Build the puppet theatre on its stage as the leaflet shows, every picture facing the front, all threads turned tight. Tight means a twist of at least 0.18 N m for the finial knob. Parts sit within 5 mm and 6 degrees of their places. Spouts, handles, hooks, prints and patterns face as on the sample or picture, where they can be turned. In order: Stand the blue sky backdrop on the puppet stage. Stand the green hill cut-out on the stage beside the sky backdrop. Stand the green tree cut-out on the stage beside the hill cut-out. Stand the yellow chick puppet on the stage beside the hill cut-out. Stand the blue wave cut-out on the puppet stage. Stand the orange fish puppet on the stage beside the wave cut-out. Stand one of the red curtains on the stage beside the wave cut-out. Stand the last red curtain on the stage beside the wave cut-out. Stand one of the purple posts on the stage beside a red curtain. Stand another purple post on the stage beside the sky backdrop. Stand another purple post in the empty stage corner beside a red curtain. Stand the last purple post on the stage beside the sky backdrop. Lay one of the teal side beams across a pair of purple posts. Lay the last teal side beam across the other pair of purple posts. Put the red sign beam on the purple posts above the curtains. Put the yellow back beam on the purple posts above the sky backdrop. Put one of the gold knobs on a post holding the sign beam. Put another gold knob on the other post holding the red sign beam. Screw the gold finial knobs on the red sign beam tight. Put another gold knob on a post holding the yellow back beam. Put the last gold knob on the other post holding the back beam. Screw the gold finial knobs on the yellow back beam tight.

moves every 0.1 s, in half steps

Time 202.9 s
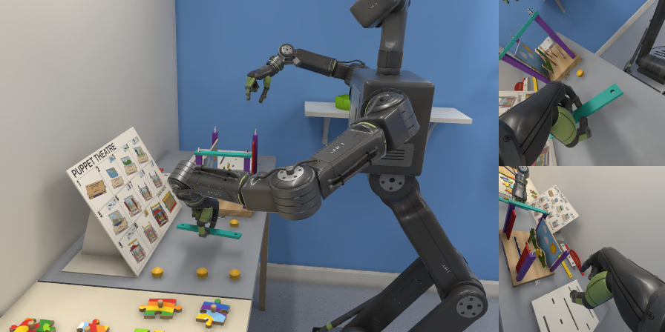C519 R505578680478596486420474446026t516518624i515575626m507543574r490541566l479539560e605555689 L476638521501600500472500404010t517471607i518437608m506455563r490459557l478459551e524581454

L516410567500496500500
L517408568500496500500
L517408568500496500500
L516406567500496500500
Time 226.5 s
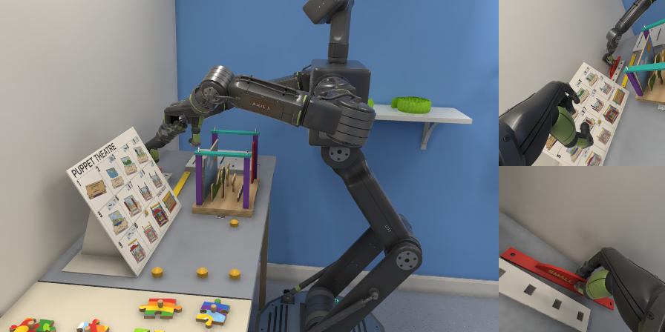C519 R409641641500600501400500509001t515537624i524552626m506554626r490541559l479539553e495575684 L459578524482597519567526430026t516482607i516424608m506457574r490460566l479461559e554552482

R501460501r500501499l500501499e496472507
R501444501
R504422501
R503404503
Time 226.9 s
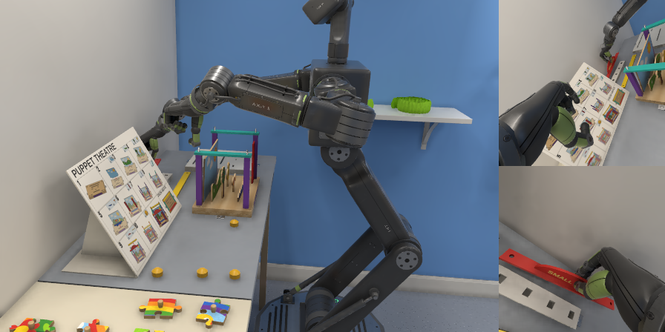C519 R409629641499600501400499509001t515537624i524552626m506554626r490541558l479540553e494568687 L459578524482597519567526430026t516482607i516424608m506457574r490460566l479461559e554552482

R503392503
R503384503
R503382500e496438502
R506380500e500432497
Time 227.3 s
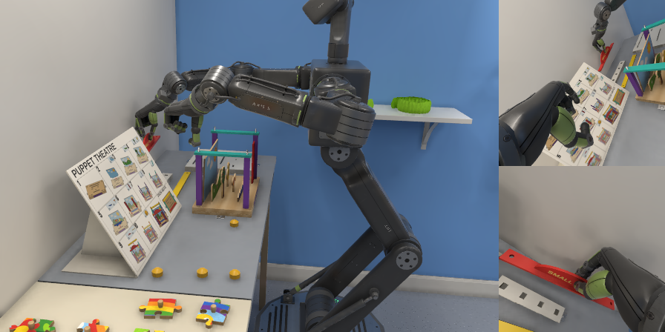C519 R409605641499600501400499509001t515537624i524552626m506554626r490542558l479540553e493556689 L459578524482597519567526430026t516482607i516424608m506457574r490460566l479461559e554552482

R513384498
R524390494
R553412485
R585442476501500499500
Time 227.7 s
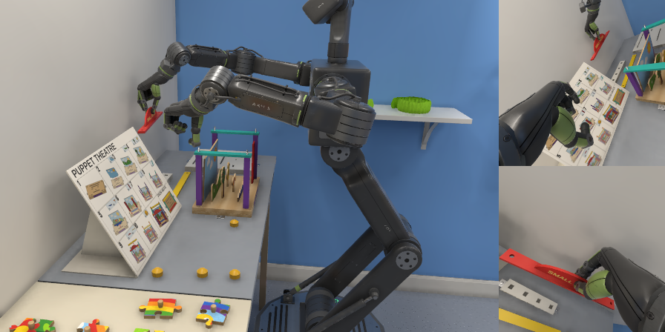C519 R415582639499600501400499509001t515537624i524552626m506554626r490542558l479540553e494544691 L459578524482597519567526430026t516482607i516424608m506457574r490460566l479461559e554552482

R604470469e513474530
R610490466
R613500466501500499500
R611500465
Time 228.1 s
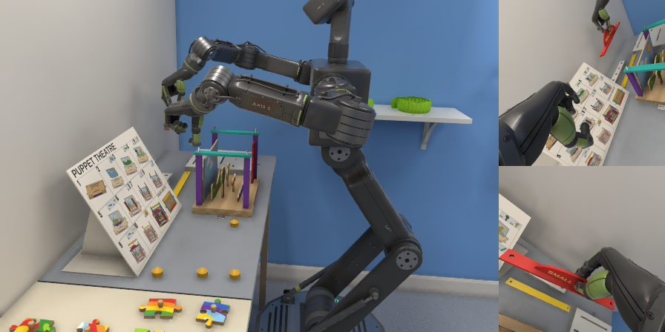C519 R438578632499600502400499509001t515537624i524552626m506554626r490542558l479540553e497540698 L459578524482597519567526431026t516482607i516424608m506457574r490460566l479461559e554552482

R612502463501500499500e503486500
R612502463e499484489
R612502463501502499500e494488476
R612500463e494482468
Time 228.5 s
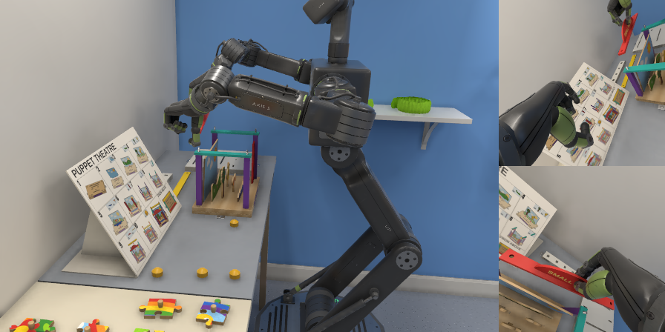C519 R462578623499600503400499509001t515537624i524552626m506554626r490542558l479540553e497537697 L459578524482597519567526430026t516482607i516424608m506457574r490460566l479461559e554552482

R614500462e503448463
R614500462501500499500e511422454
R612500463e518416444
R610502466e520424435
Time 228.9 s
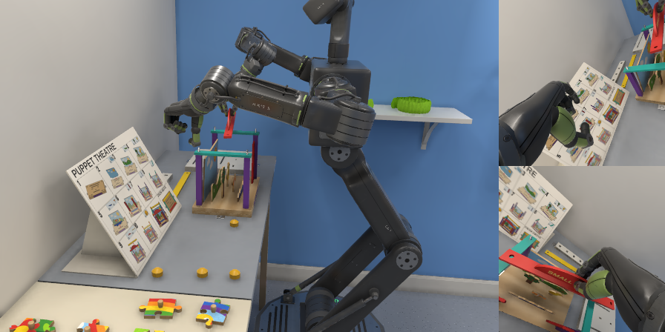C519 R486578615499600503400498509001t515537624i524552626m506554626r490542558l479540553e500522687 L459578524482597519567526430026t516482607i516424608m506457574r490460566l479461559e554552482

R597506471501500496500e520438435
R576510477t502508498m499496498r500501499l500501500e515462441
R546520487e502492459
R517526496
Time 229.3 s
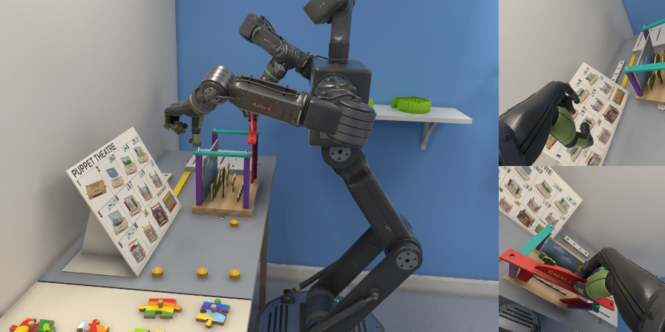C519 R503581610500600504400499509001t515537625i524552626m506554625r490542557l478541552e503514676 L459578524482597519567526430026t516482607i516424608m506457574r490460566l479461559e553552482

R504518501
R501506501500500500500
hold
hold
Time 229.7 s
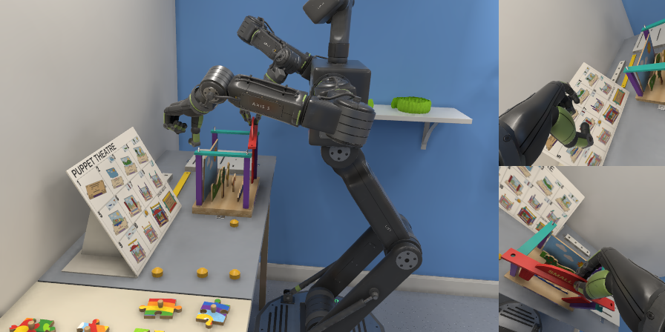C519 R503583610500600504400500510001t515537625i524552626m506554625r490542557l478541552e502515675 L459578524482597519567526430026t516482607i516424608m506457574r490460566l479461559e554552482

R503498503499502504500
R502500504499506507500
R502500504501506508500
R502500504501506508500
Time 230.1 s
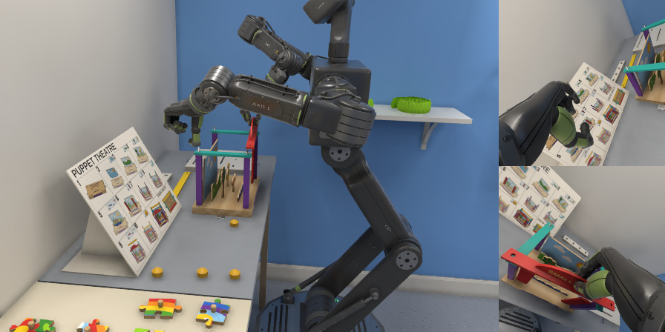C519 R503583610496600504401496513001t515537625i524552626m506554625r490542557l478541552e502514673 L459578524482597519567526430026t516482607i516424608m506457574r490460566l479461559e554552482

R503502503499506510500
R503500503501504508500
R503498503500502506500
hold
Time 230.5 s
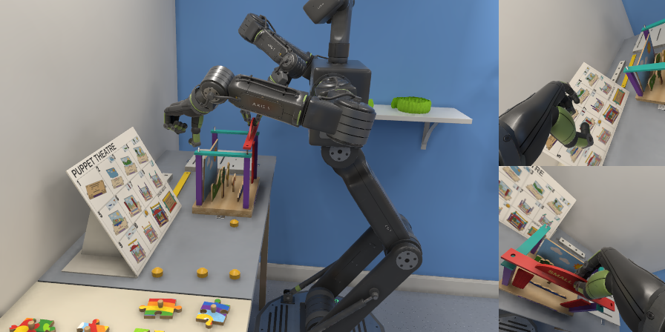C519 R503584610490599504402490516001t515537625i524552626m506554625r490542557l478541552e503513670 L459578524482597519567526431026t516482607i516424608m506457574r490460566l479461559e554552482

hold
R503502503501500501500
R504506504
R504506501
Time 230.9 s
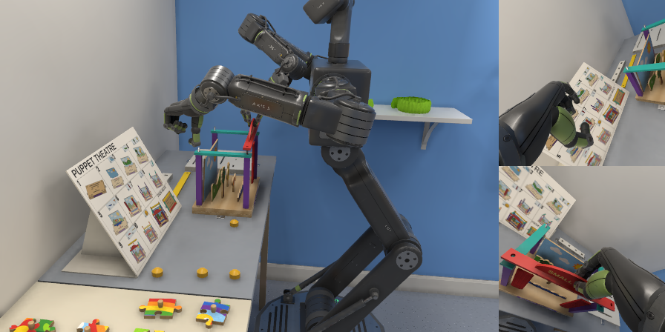C519 R503585610489599505402489516001t515537625i524552626m506554625r490542557l478541552e503513669 L459578524482597519567526430026t516482607i516424608m506457574r490460566l479461559e554552482

R503506503
R503508503499500501500
R503508503
R501504501
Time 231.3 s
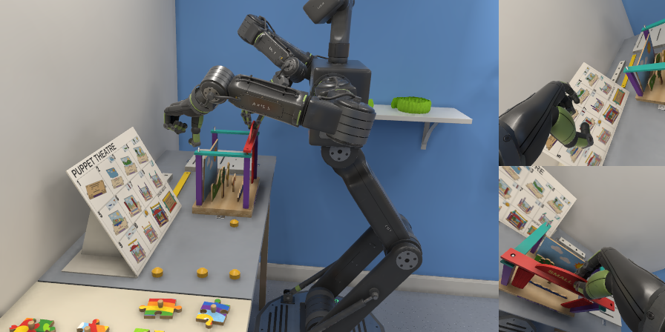C519 R503587610489599504402488516001t515537625i524552626m506554625r490542557l478541552e502514668 L459578524482597519567526430026t516482607i516424608m506457574r490460566l479461559e554552482

hold
hold
R503500503
R503502503
R501502501
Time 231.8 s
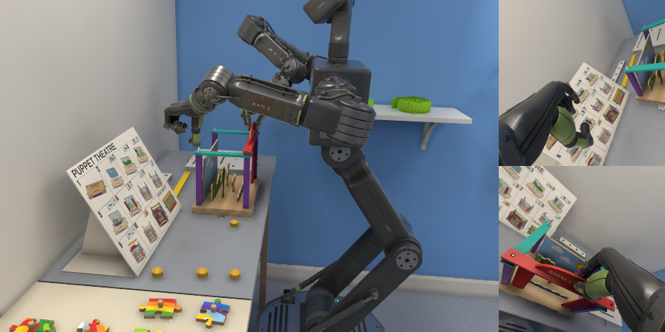C519 R503588610489599504402488516001t515537625i524552626m506554625r490542557l478541552e502514668 L459578524482597519567526430026t516482607i516424608m506457574r490460566l479461559e554552482

R503500500497500500500
R503500505
R503500508
hold
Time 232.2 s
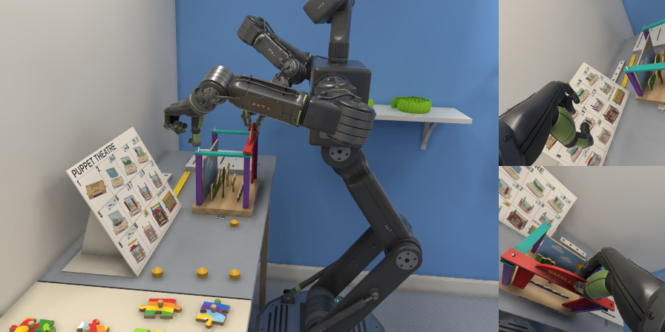C519 R503588610489599503402489516001t515537625i524552626m506554625r490542557l478541552e502515669 L459578524482597519567526430026t516482607i516424608m506457574r490460566l479461559e554552482

R500498503499498501500
R500498500
R503498497
R503500500
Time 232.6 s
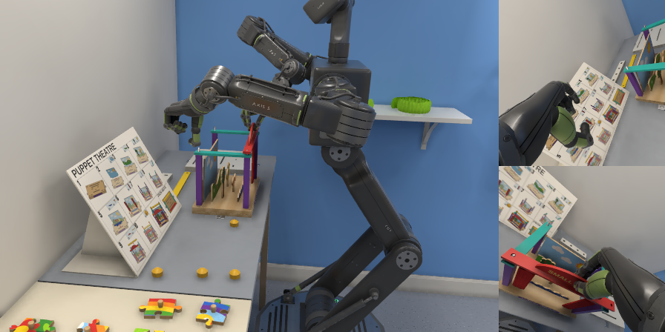C519 R503588610488599502402488515001t515537625i524552626m506554625r490542557l478541552e502515669 L459578524482597519567526430026t516482607i516424608m506457574r490460566l479461559e554552482

R503500503497502500500
R503500505
R503502505497500500500
R503504503
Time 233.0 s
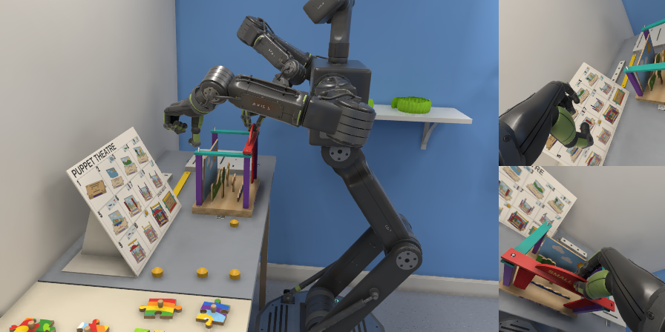C519 R503589610489599501402489516001t515537625i524552626m506554625r490542557l478541552e501515669 L459578524482597519567526430026t516482607i516424608m506457574r490460566l479461559e554552482

R501506501500502500500i498494497m500497498
hold
R503500500
hold
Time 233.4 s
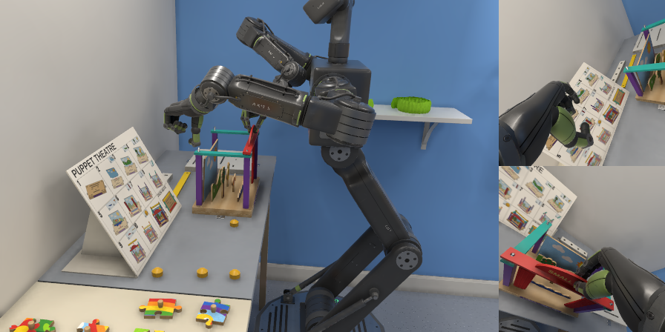C519 R503590610489599501402489517001t515537625i524552626m506554625r490542557l478541552e501516668 L459578524482597519567526430026t516482607i516424608m506457574r490460566l479461559e554552482

hold
R501500501501500499500t501506498i499496499m500498499 L494496519500504500500
Rt500502500i500499500m500499500 L484496534500508500500
R501500501501502499500t500499500i500501500m500501500 L472498553500512500500
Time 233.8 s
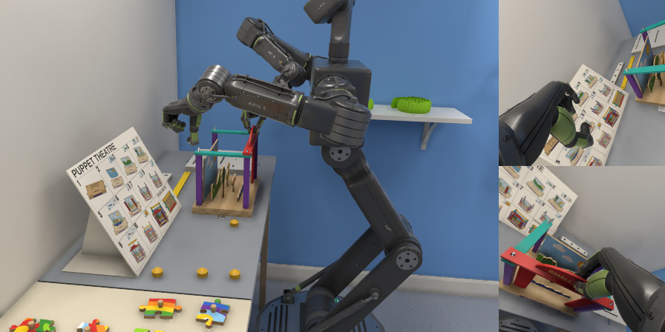C519 R503590610489599502402489517002t515537625i524553626m506554625r490542557l478541552e501516668 L457578528483597519565526429026t516482607i516424608m506457574r490460566l479461559e550553483

R503498503t500497500i500504500m500503500 L462498570500518500500
R503482503t500495500i500505500m500505500 L454498585500522500500
R500464506500498500500t500484499i500517500m500516500r500499504l500499502 L448496595500524500500
R490454520500486500500t500484500i500518500m500518500l501498505 L445496601499524501500
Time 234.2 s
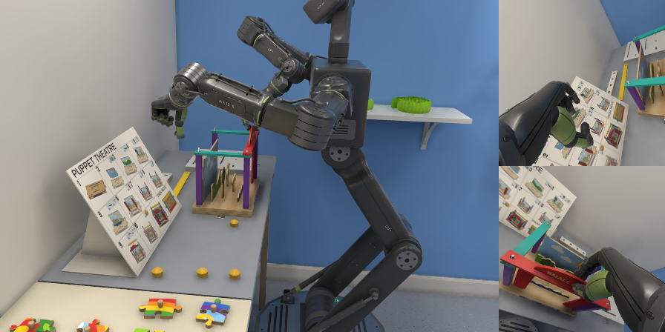C519 R503587610490599502402490517016t515530625i524560626m506561625r490542558l478541553e502515670 L447578545487597522553525419026t516482607i516424608m506457574r490460566l479461559e531556488

R478452540500472500500i499516500 L447496602500526503500
R466462563499456499500t500495500i499508499r500500502l500500503 L448496601500524503500e404506557
R455472578499444499500r500500502l500500502 L448496598500524500500e406498567
R453480584499438499500l500500502 L448496598500524500500e413500575
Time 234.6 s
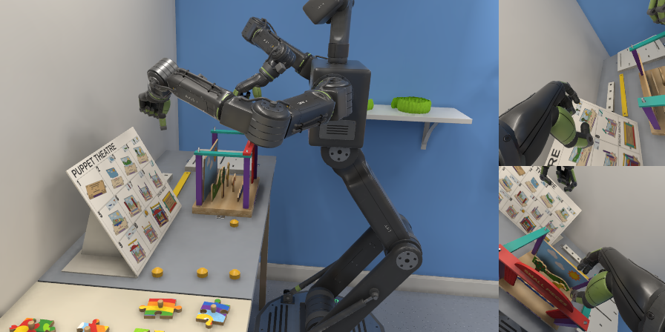C519 R495578622491600499401491486042t515518625i523575625m506575625r490541562l478540558e507518701 L434578567491597524536526410026t516482607i516424608m506457574r490460566l479461559e508558501

R454484585500436500500r500500502 L448496595501524501500e419502583
R463496585501438501500r500500502 L450498590501522501500e423494590
R473506582500442500500 L454498585499522501500
R481516582500444500500r500499501 L459496576500520503500
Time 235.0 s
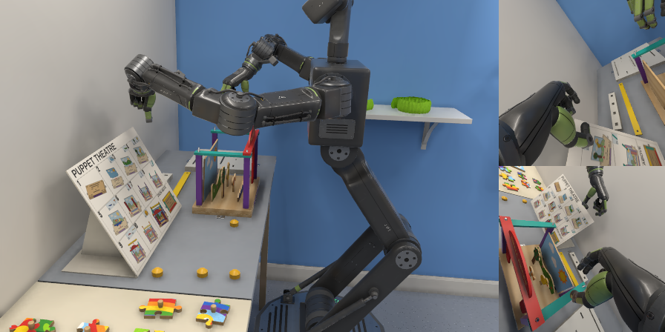C519 R486578641493600495418491443042t515518625i523576625m506575625r490541565l478539559e525534733 L423578588495597525519526405026t516482607i516424608m506457574r490460566l479461559e491556521

R488528583501444501500r500499501 L466498563501516501500
R494536580501446501500 L472498553500512500500
R495538578500448503500 L481496539499510501500
R496540580500446503500 L487498526499506501500
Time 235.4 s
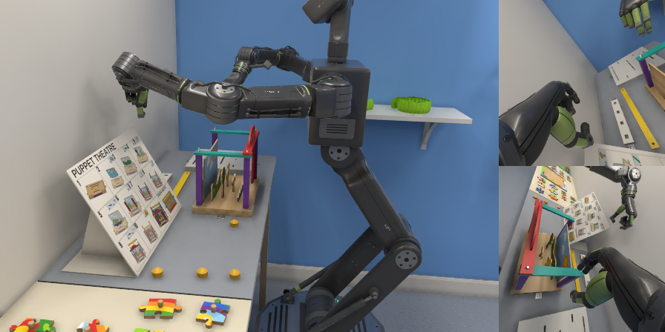C519 R483586659495600492447491416042t515518625i523576625m506575625r490540565l479540559e542547744 L416577600498597526509526404026t516482607i516424608m506457574r490460566l479461559e483554538

R498544584501444501500 L492498515501504501500
R498548589503440500500
R497550594503436500500 L501498499500500500500
R496552595501434501500
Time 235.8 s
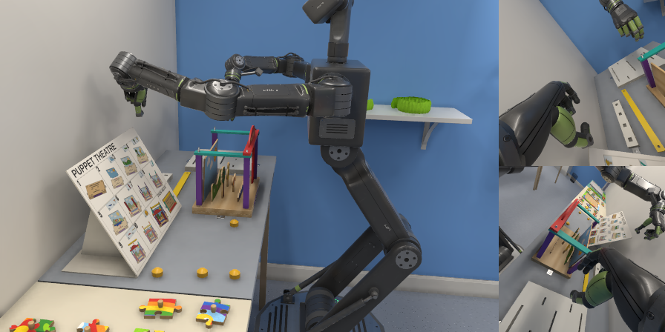C519 R483597680499600492488492401042t515518625i523576625m506575625r490540566l479540559e547554746 L415577603498597526507526404026t516482607i516424608m506457574r490460566l479461559e482553542

R496554598501432501500
R498554597503432503500
R497550591504438501500e456512483
R498542578503446500500e455504482
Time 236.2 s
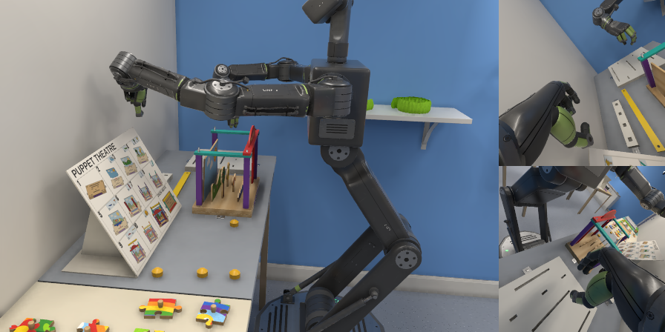C519 R482609701502600492536492407042t515518625i523576625m506575625r490540566l479540559e541558744 L415578603498597526507526404026t516482607i516424608m506457574r490460566l479461559e482553542

R497530561503456500500
R498522541504468501500
R500512524504480501500
R502504510503490500500
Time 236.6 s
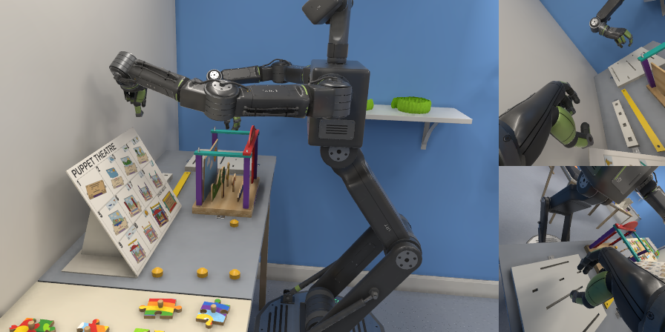C519 R482615712504600493558492419042t515518625i523576625m506575625r490540566l479540559e535559742 L415577603498597526507526404026t516482607i516424608m506457574r490460566l479461559e482554542

hold
hold
hold
hold
hold
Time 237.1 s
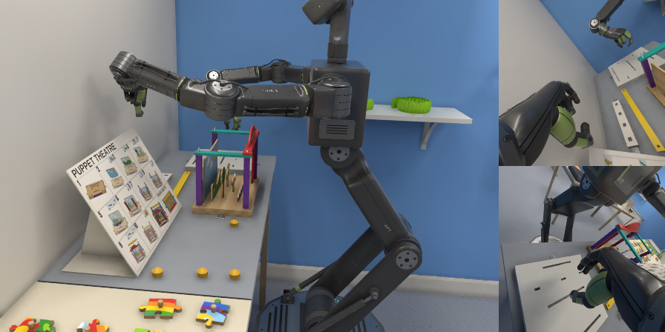C519 R482615712504600494559493420042t515518625i523576625m506575625r490540566l479540559e535559741 L415577603498597526507526404026t516482607i516424608m506457574r490460566l479461559e482554542

R500496494 L504498496
hold
R501498496
R503498497
hold
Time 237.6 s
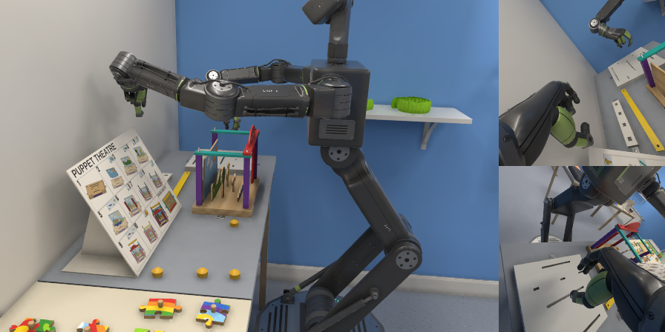C519 R481615712504600494559493420042t515518625i523576625m506575625r490540566l479540559e534559741 L415578602498597526507526404026t516482607i516424608m506457574r490460566l479461559e482554542

hold
B500499504
B499497513
B498495524
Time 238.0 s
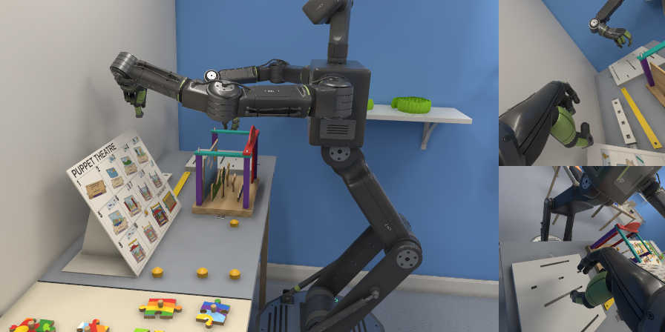C519 R479615710505600494561493421042t515518625i523576625m506575625r490540566l479540559e532559741 L415578599498597526510526404026t516482607i516424608m506457574r490460566l479461559e484554541

B497493534
B496492543
B496490551
B495488559
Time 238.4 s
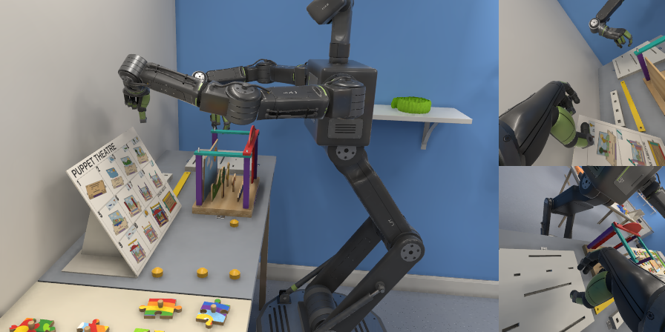C519 R469615699505600495572493431042t515518625i523576625m506575625r490540566l479540559e519559738 L421577580494597525523526406026t516482607i516424608m506457574r490460566l479461559e496554533

L503498497 B495487566
B495486570
B494485574
L503498500 B494484577
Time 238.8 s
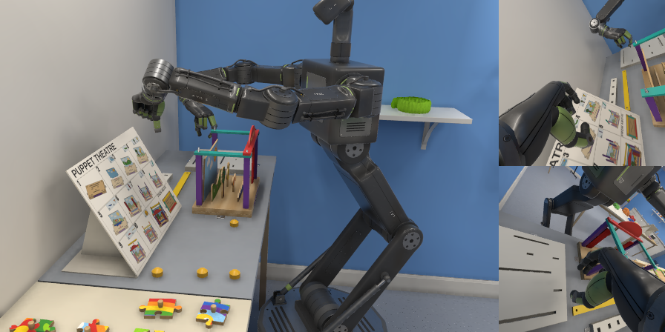C519 R456615680506600496585493448042t515518625i523576625m506575625r490540566l479540559e496559729 L436578553489597523543526414026t516482607i516424608m506457574r490460566l479461559e518554524

B494484578
B494484577
B494485575
B495486571
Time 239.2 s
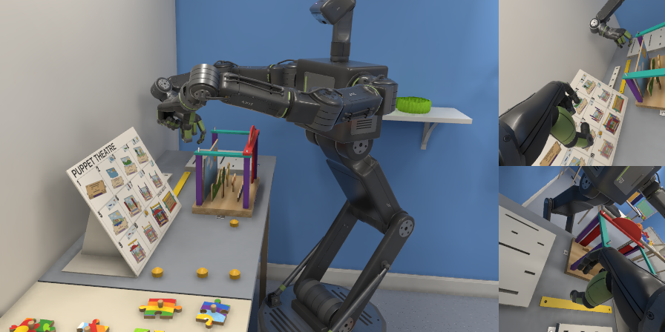C519 R447615657507600498595493470042t515518625i523576625m506575625r490540566l479540559e474559714 L457577529483597520562526426026t516482607i516424608m506457574r490460566l479461559e544554520

B495487566
B495488560
B496489553
B497491544
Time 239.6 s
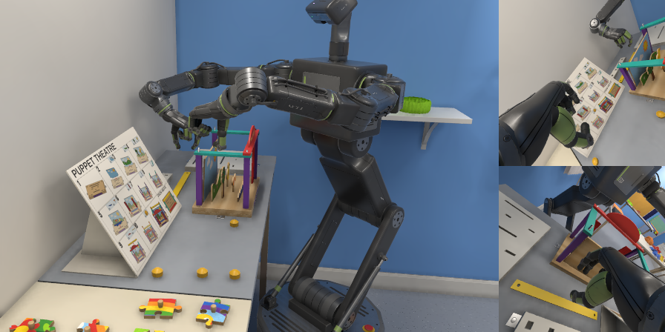C519 R444615639507600499599493487042t515518625i523576625m506575625r490540566l479540559e460559699 L477577515480597517574526438026t516482607i516424608m506457574r490460566l479461559e565554522

B497493535
B498495525
B499497515
hold
